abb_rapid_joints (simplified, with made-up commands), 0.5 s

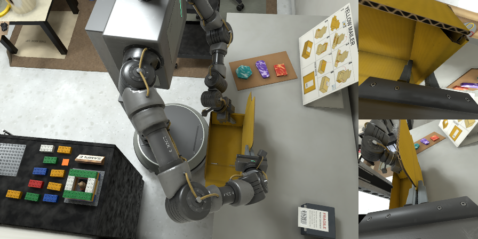R joints 71 59 -105 91 -33 39 36, 456 -276 999, -9 82 -57, 100 6 -6, 3. L joints 32 -2 -91 85 -7 -89 -78, 388 -81 845, 53 4 -85, -7 100 0, 29. Torso joints 905. Base. Camera 330 -663 2101, -14 39 -91, 98 19 -7
T_ROB_R: MoveAbsJ [70.8,58.6,-104.8,90.7,-32.8,39.4,36.2], v10, fine, tool0;
T_ROB_R: g_MoveTo 2.8;
T_ROB_L: MoveAbsJ [31.9,-1.7,-91.1,85.4,-7.0,-89.2,-78.3], v10, fine, tool0;
T_ROB_L: g_MoveTo 29.1;
Set_torso [904.9];
Set_base [0.0,0.0,0.0];

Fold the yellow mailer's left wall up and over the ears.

T_ROB_R: MoveAbsJ [70.6,57.6,-105.3,89.6,-33.4,40.2,36.2], v20, fine, tool0;
T_ROB_R: g_MoveTo 0.0;
T_ROB_L: MoveAbsJ [31.9,0.1,-90.9,87.4,-7.1,-89.5,-78.1], v30, fine, tool0;
T_ROB_L: g_MoveTo 0.0;
